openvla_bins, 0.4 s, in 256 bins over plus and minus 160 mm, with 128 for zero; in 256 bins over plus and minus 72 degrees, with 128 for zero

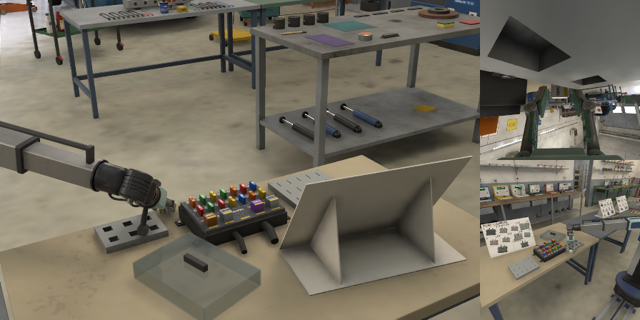R -219 132 1590, 17 30 94, -98 -7 19, 42. Base. Camera 812, -2 -91 -42

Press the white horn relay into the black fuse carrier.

128 130 129 128 130 129 5 128 128 128
